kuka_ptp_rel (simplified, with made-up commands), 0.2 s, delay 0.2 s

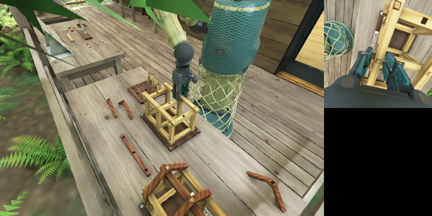R joints 133 21 42 108 -54 -56 -8, 695 -54 179, 1 0 -100, 91 -41 0, 38. Torso joints 592. Base. Camera 1336 211 743, -62 -37 -69, -50 86 0

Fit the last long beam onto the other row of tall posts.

PTP_REL {A1 1.81, A2 1.65, A3 -0.33, A4 1.13, A5 0.53, A6 -1.00, A7 -0.92}
